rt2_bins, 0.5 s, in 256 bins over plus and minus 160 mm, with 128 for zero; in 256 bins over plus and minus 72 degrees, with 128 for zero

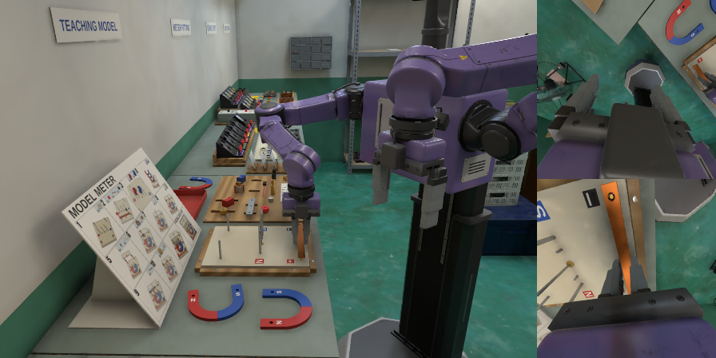R 429 -41 40, 0 0 -100, -85 53 0, 17. L 464 315 277, 0 0 -100, 0 -100 0, 94. Base. Camera 947 730 558, -45 -82 -35, -87 49 -2

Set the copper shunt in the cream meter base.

0 128 127 118 128 128 128 254 128 128 128 128 128 128 0 128 128 128
